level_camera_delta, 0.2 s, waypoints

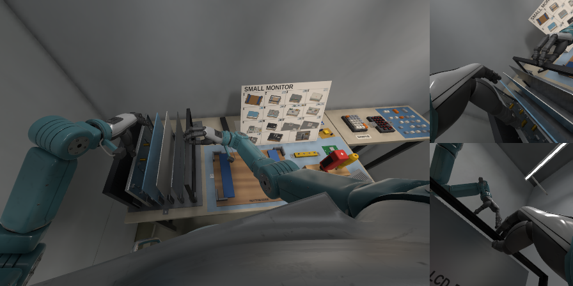R -105 483 360, -96 25 -9, -25 -97 -2, 16, tips 15 31 124, 21 62 126, 4 62 125. L -254 403 309, 3 98 17, -16 17 -97, 96, tips 15 12 123, 21 -106 124, 4 -106 125. Base. Head -16 54. Camera 714, 0 81 58, 100 0 0

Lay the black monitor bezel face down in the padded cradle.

R500500500500500500499t500501500i500498500m500499500 L500500500
